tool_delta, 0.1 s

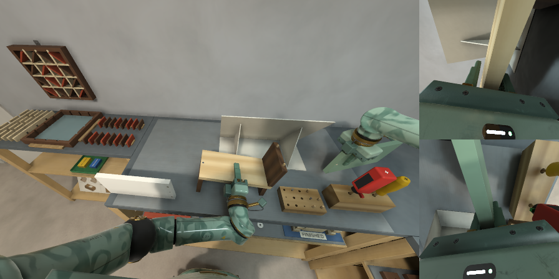R 539 491 362, 13 99 3, 23 0 -97, 18. L 102 519 338, 5 -1 100, -16 99 1, 36. Base. Head 5 46. Camera 627, 0 72 70, 100 0 0

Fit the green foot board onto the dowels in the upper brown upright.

R500500495500502500482 L500500500 B500500500
